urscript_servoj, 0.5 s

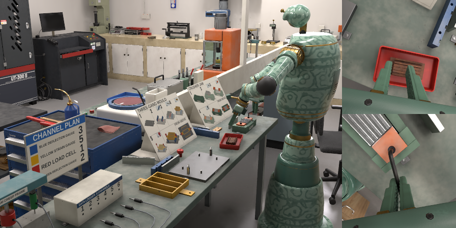R joints 59 34 -94 113 83 -97 -130, 325 -122 885, 0 -2 -100, 89 -47 1, 5. L joints 11 76 -48 137 48 -82 -78, 318 332 943, 41 8 -91, 20 -98 0, 26. Torso joints 436. Base. Camera -454 2411 1669, 47 -83 -29, -87 -49 -1
servoj([1.0272, 0.6015, -1.6478, 1.9672, 1.4558, -1.6960, -2.2702]) # right
rq_move(243) # right
servoj([0.1899, 1.3208, -0.8378, 2.3874, 0.8437, -1.4248, -1.3663]) # left
rq_move(194) # left
set_torso([0.436])
set_base([0.000, 0.000, 0.0000])

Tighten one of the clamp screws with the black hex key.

servoj([1.0124, 0.5878, -1.6511, 1.9843, 1.4460, -1.7124, -2.0184]) # right
rq_move(255) # right
set_base([0.000, 0.000, 0.0001])
